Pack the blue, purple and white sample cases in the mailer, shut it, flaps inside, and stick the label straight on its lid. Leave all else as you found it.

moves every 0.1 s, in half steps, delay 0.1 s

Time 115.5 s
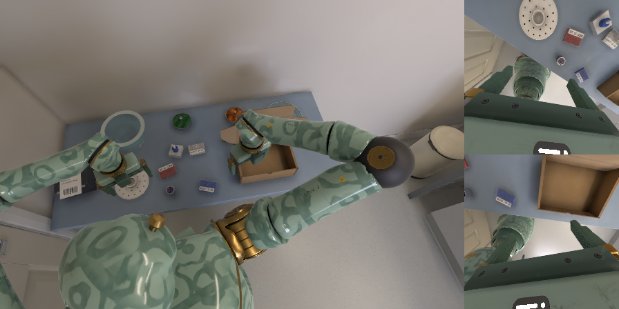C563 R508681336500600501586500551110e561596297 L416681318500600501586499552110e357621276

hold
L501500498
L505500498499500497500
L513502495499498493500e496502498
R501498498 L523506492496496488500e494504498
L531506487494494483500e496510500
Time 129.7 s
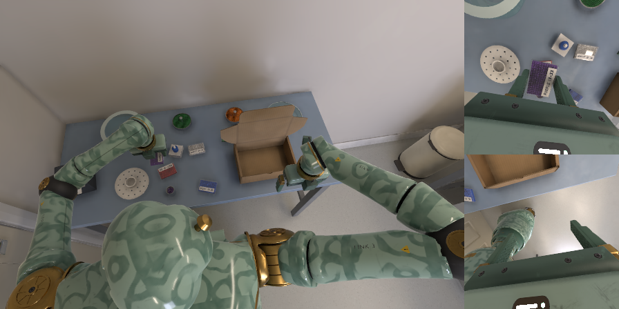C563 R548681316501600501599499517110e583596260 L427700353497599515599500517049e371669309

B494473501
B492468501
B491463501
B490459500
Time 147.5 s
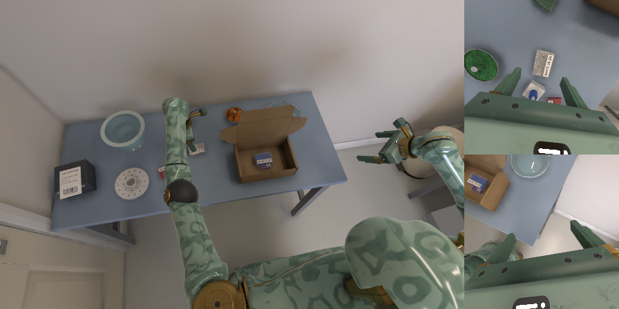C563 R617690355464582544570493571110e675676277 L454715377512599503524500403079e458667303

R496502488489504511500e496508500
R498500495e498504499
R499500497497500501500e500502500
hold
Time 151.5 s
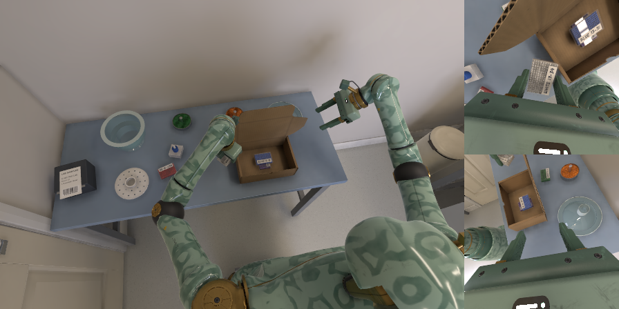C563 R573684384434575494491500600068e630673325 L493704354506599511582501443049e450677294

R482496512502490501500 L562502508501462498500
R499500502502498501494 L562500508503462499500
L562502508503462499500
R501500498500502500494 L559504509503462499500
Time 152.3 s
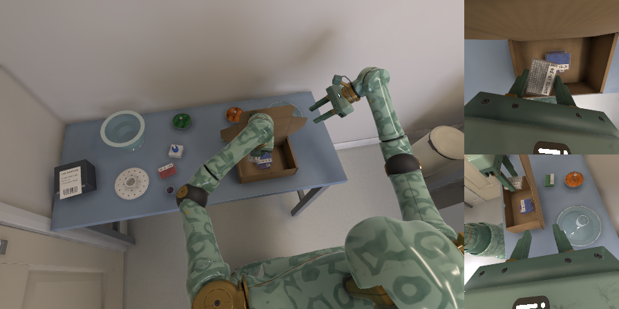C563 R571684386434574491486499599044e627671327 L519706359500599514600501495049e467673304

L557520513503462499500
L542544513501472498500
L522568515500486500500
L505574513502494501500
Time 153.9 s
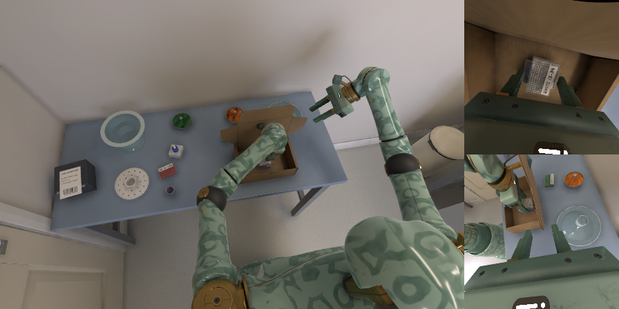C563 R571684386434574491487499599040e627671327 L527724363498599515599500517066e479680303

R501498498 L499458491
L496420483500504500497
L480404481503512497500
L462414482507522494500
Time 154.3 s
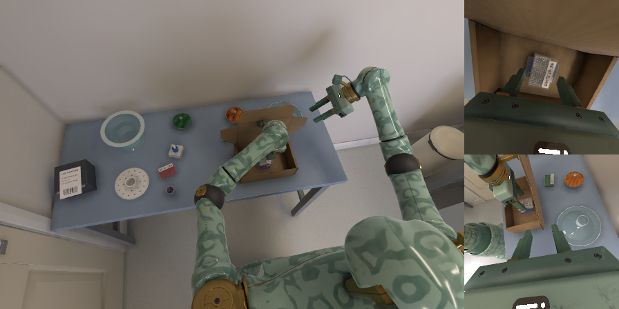C563 R571684386434574491487499599040e627671327 L527714361498599515599500514063e474675305

L445430486509530493500e431490485
L437444490512534492497
L435450491512534492500
L433450490512534492500
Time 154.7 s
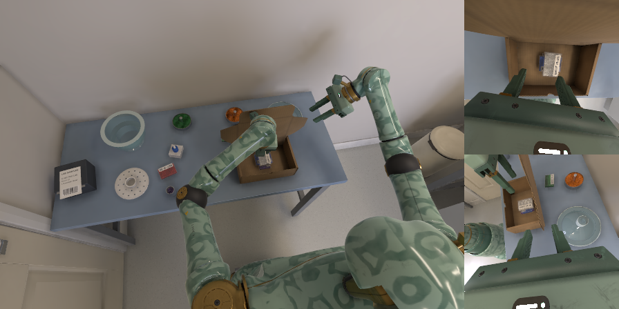C563 R571684386434574491487499599040e627671326 L516700358508597523600494493060e459674301

L435450491512536492500
L435452491512536492495e448504468
L440456493510534491500e458506470
L446462495509534493500e466506473
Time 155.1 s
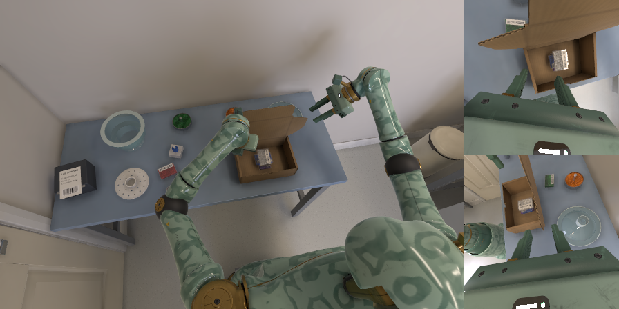C563 R571684386434574491487499599040e627671326 L502690356520594528594489467055e447675294

L451468499511534494500
L455472503512534492496
L460478508512534492500
L465484512512534492500
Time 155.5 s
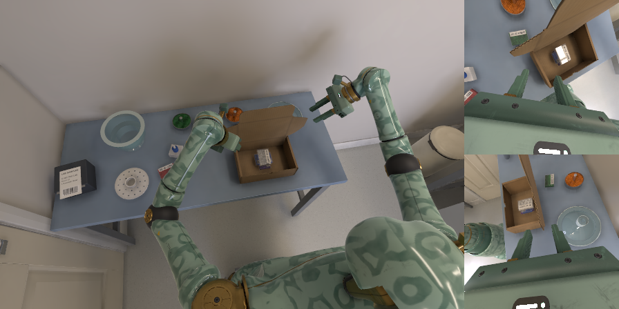C563 R571684386434574491487499599040e627671326 L492684356533590529582488444051e443676289

L470488516512534492500
L474492517512534492495
L477498519512534492500e517512507
L482502523513536490500
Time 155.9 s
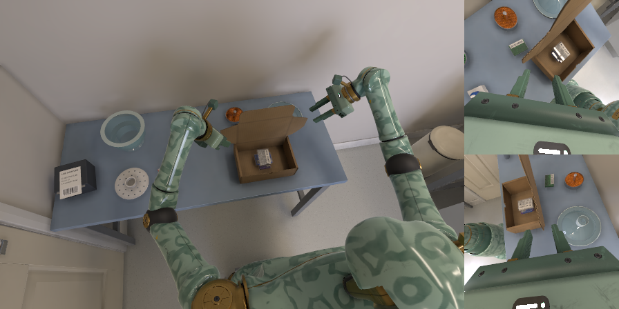C563 R571684386434574491487499599040e627671326 L486682359544586527567489426046e443677289

L483504526512534492500
L485504526514534493496
L485504526514534493500
L485506526512534492500
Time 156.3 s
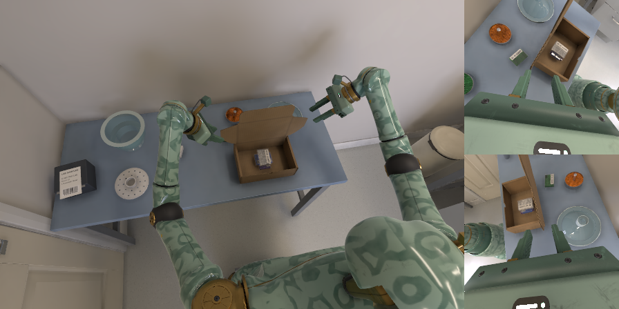C563 R571684386434574492487499599040e627671326 L482682365557579521542493409042e448677293

L483506526512534492500
L485506522512532492500
L492504514509520495500
L498500504504506500497
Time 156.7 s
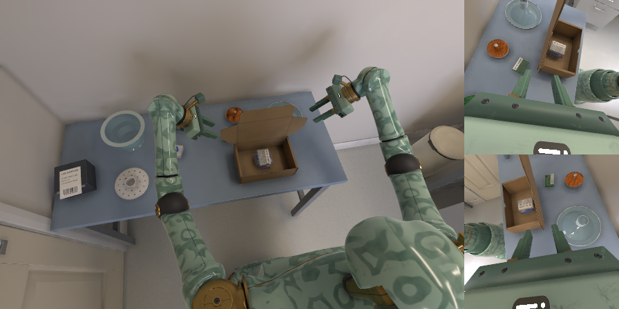C563 R571684386434574492487499599040e627671326 L479684370566574512519499402042e452672298

hold
hold
hold
hold
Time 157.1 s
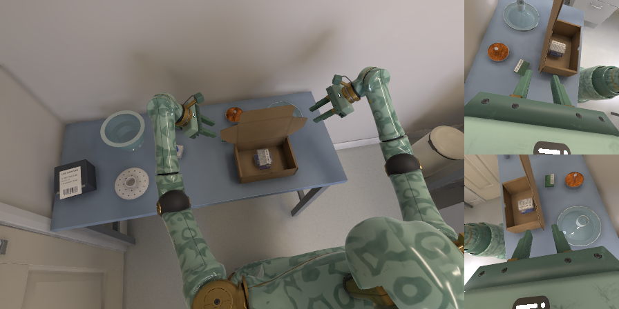C563 R571684386434574491487499599040e627671326 L479684371566574513518500402039e452673298

R483522495500500500497 L523520503500502500500
R466546493500500500490 L543540507500504500491
R460554492 L551550508e541532506
R464544494 L543544507
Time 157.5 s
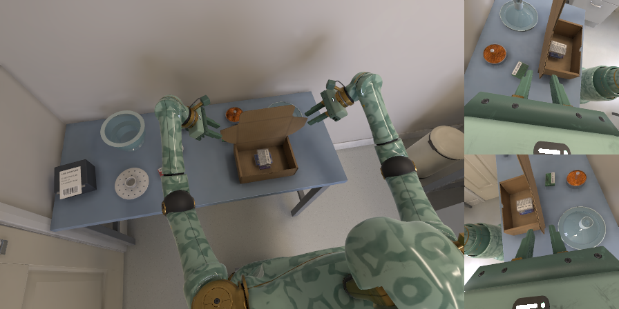C563 R565692385434574491487500599030e624675325 L485691372566574511517500401030e457677299

R474528494 L529528503
R484516496 L515516500
R494506498
L503502499
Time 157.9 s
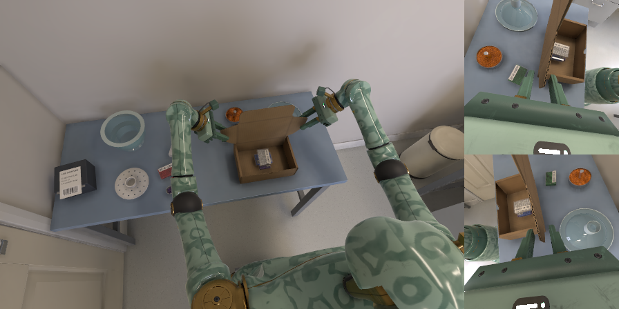C563 R561696384434574491487500599030e621678324 L489696373566574511517500401030e461680298

hold
R500498500500502500470 L501498498500500500470
hold
R499500497500500500500
hold
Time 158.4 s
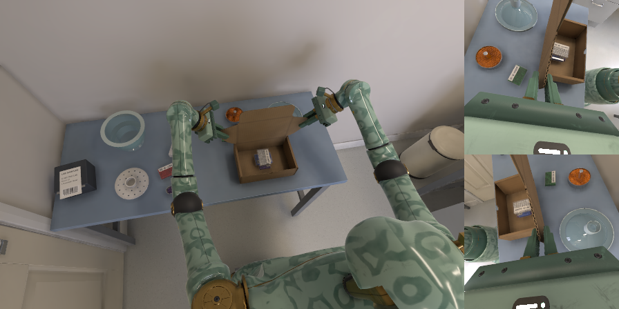C563 R561696384434574492487500599003e621678324 L490696373566574511517500401002e461680298

L501500498
hold
hold
R499500497500506500500 L502500496500492500500
R500500494500514500500e507520488 L503500493500484500500
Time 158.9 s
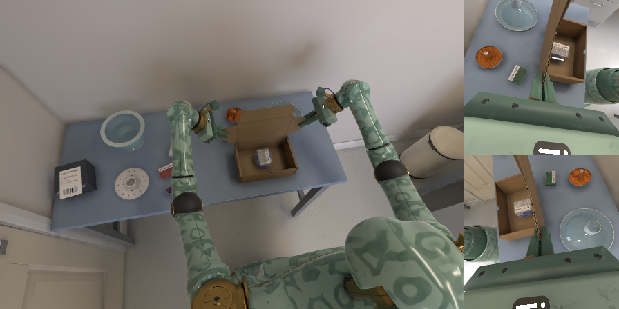C563 R561696384433574493488500599002e622679324 L490696372566574513519500402002e460681298

R501500492500516500500 L504500491500480500500
R499500491500518500500 L504500491500478500500
R500500489500526500500 L505500489500472500500
R500500485500532500500 L506500485500466500500
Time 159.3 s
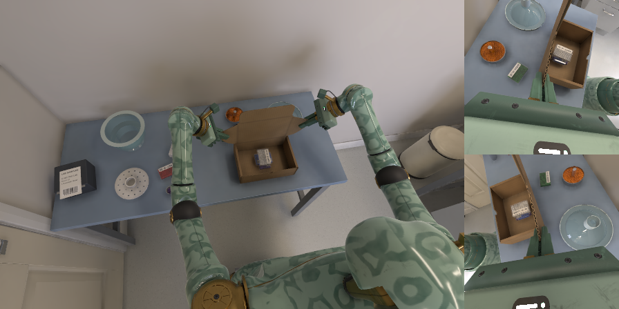C563 R561696383433574501500499600002e624682321 L490696371563574522532501405002e459685294

R498500484500536500500 L509500484500464500500e503544467
R496500483500538500500 L508500486500464500500
R496500483500538500500 L510500487502464501500
R493500484500536500500 L510500487502462501500
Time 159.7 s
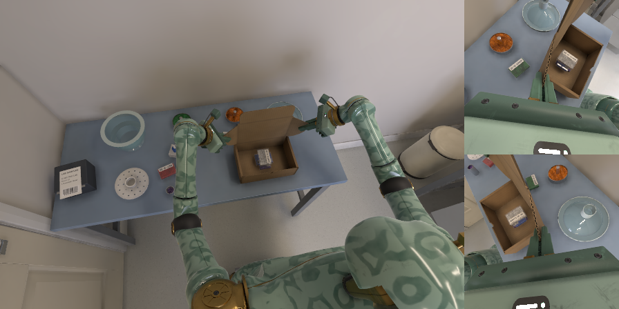C563 R561696380435574519527498596002e629689316 L491696368555574538556501417002e459694287

R493500484500536500500 L512500487501462498500
R492500484500536500500e499522480 L513500490501464498500
R491500485500536500500 L513500490502464501500
R490500487500536500500 L515500491502464501500e526524485
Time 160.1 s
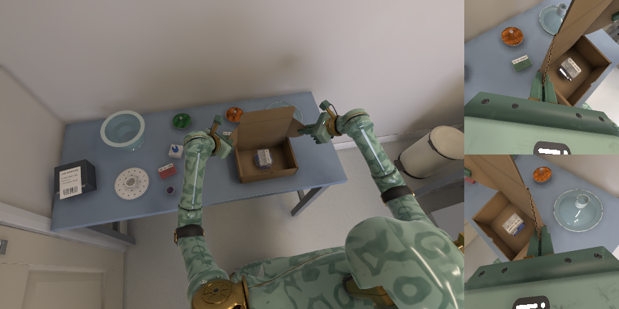C563 R560696377444573539555498584002e631695310 L493696365541573554579502438002e461701280

R488502487500536500500 L515500491501464498500e529522486
R488502487500536500500 L516500492501464498500e531520489
R487502488499534502500 L516498493503464499500
R487502488499534502500 L517498494503464499500
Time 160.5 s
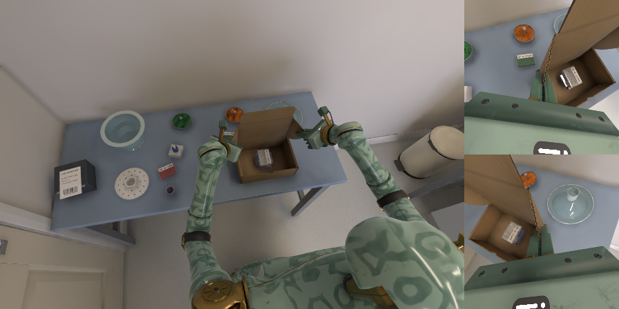C563 R558696374456572553576498565002e629698308 L496696364525572564593502462002e467706277

R485502490499534502500 L517500494501466498500
R485502490499536502500 L517500494501466498500
R484502491499536502500 L517498496501466498500
R483502493499534502500 L518498499501464498500
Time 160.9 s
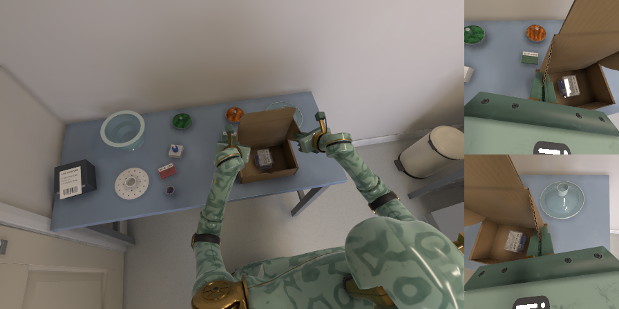C563 R556696373471571564591499542002e621701307 L499696363507572569599501489002e475708277

R483502493499534502500 L518498499503464499500
R481502492501534503500 L518500499503466497500
R483506489509532504500 L517502494512468498500
R486508486519528508500 L519506490520472499500
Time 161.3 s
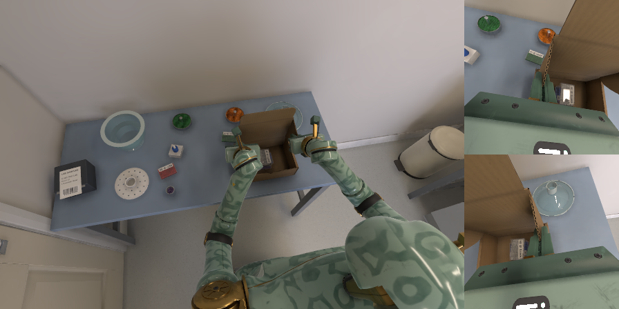C563 R553697371488569572599500517002e610704305 L501697362488569572599500516002e485710276

R492512482525516508500 L515510484525484502500
R497516481527506507500 L511512483527496502500
R499518482528500505500 L507516483529502503500
R499518482529498503500 L507516483529502503500
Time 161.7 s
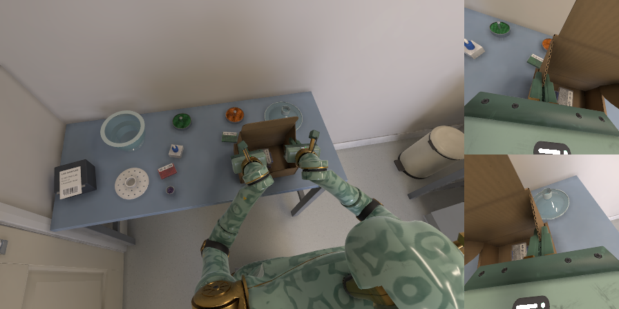C563 R553700368492553585600502508002e616707300 L503699359481553582597498524002e477713268

R499520482529498503500e553498487 L506516485530502506500e440504463
R500520485529498503500 L508518486530502506500e444500467
R500522485529498503500 L507518488531504504500
R499522487529496503500 L505520487530504506500
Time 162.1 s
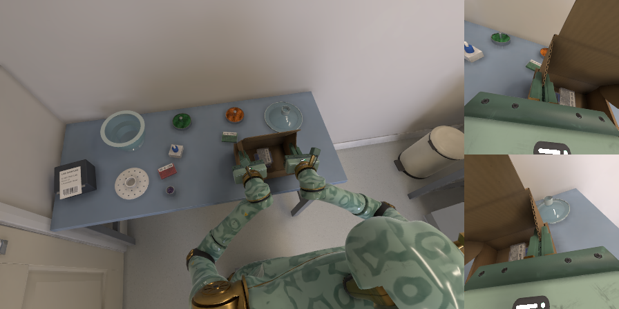C563 R553703365490533594600504509002e625707297 L503703356479533592597497524002e467714261

R501524487530490499500 L503520486530510510500
R503524488530484495500 L501520487529516514500
R502518490519488495500 L501514492518514509500
hold
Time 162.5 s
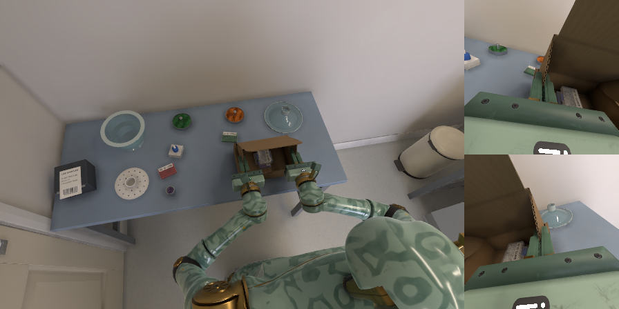C563 R554707363484514598599500516003e634706295 L503707354483514598599500517002e457713255

hold
hold
R496504498499496497528
hold
hold
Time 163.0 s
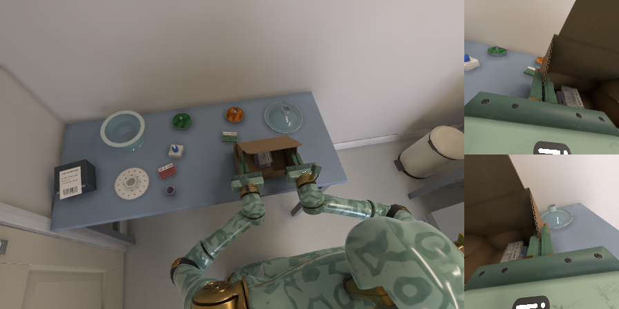C563 R554707363483514598599500517019e634706295 L503707354484514598599500516002e457712255

hold
R505496483495500496500
R510490450485502490500e500510483
R514488428474502483500e495518474
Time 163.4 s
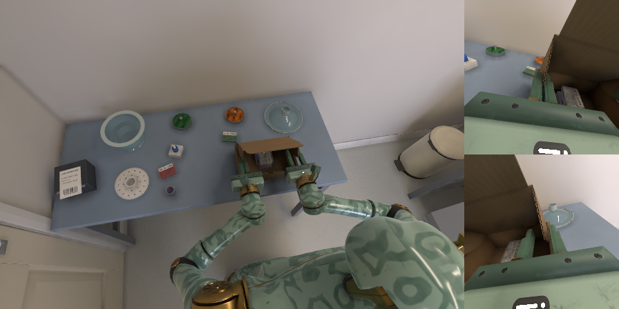C563 R554707360483517597598498517030e634706293 L503707354485514598599500515002e457712255

R517488427470502479500e487524469
R535492452468502478500e492520471
R560496485468502478500e513504484
R571494527471502482500e527486507
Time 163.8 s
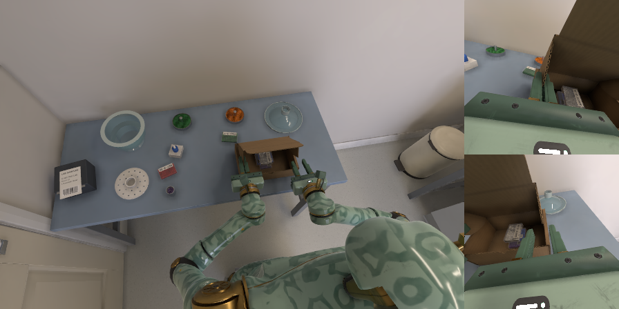C563 R560705348488540591598488518030e634709288 L503707354485514598599500515002e457712255

R567486564478502485500e526470532
R558478586483502489500e522462546
R553476593485500490500e520458551
R550474594485500490500e516454552
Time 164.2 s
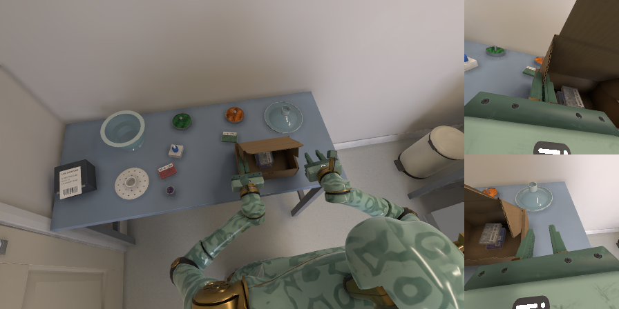C563 R573702362494554584596481520030e640702297 L503707354485514598599501515002e457712255

R548472593483498489500e510450554
R534462587480492490505 L500500500500500500500
R511454578478484491500
R481448562478478491511
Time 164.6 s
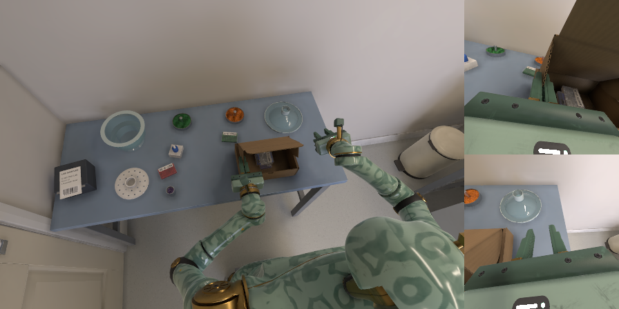C563 R582695381495566575594476526036e639691309 L503707354485514598599501515002e457712255

R457446541477472493500
R438446520478468495506
R429446506479468498500
R425448500481468499507
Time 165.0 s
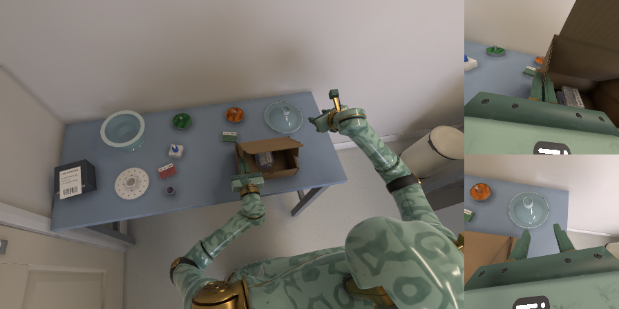C563 R572684389484577561585479549047e629680321 L503707354485514598599501515002e457712255

R425448498481466499500
R425448498481466499506
R425448498481466499500
R426450496481468499506
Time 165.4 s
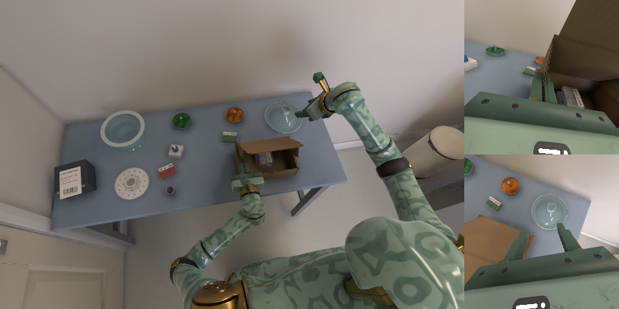C563 R556674388473585544570486570060e616668330 L503707354485514598599501515002e457712255

R429450495481468499500
R435458491481468499503
R444474484483466500500
R454492475483466500500
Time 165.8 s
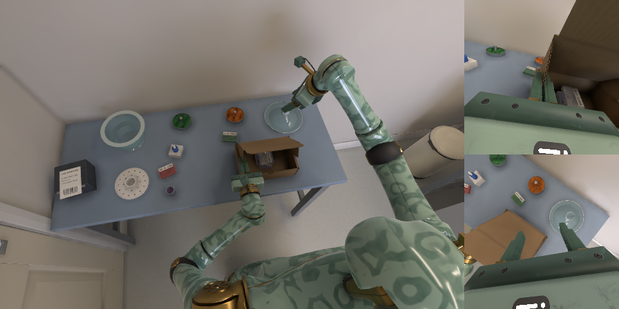C563 R542665387466591524551497586069e603655333 L503707354485514598599501515002e457712255

R465504469483466500500
R472516463483466500500
R478522459485466500500
R481526458485466500500
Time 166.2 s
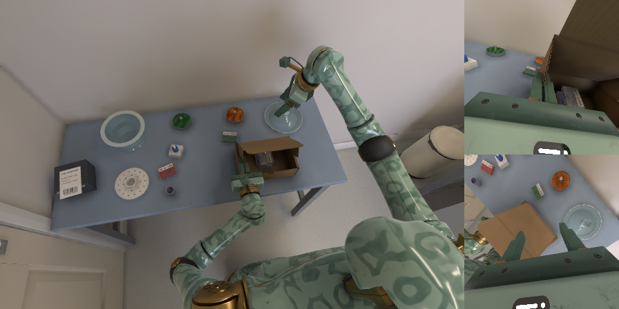C563 R535666380462593503528508596069e597653333 L503707354485514598599501515002e457712255

R483528456484466498500
R483528456484466498500e474506496
R481528456484466498500e472504495
R483526456483466500500e479494498
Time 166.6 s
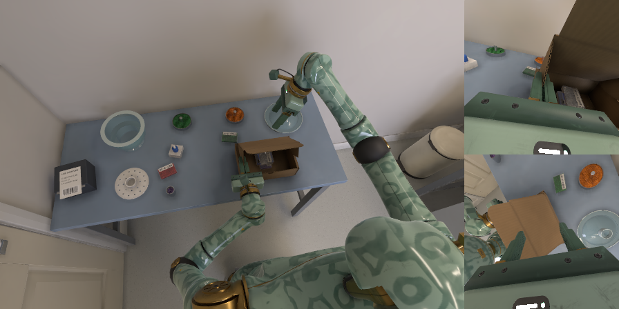C563 R531672371465592483503519598069e593654332 L503707354485514598599501515002e457712255

R483526456483466500500e479490498
R488520467487474499500e481492499
R494510483494486500500
hold
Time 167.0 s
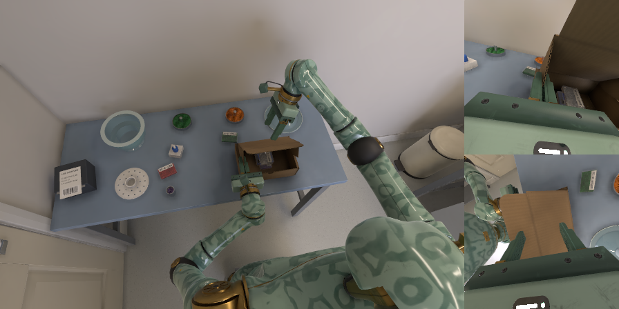C563 R528677364471590468484529594069e590653332 L503707354485514598599501515002e457712255

hold
hold
R503512486500502500500
R509526473500504500500e540532503
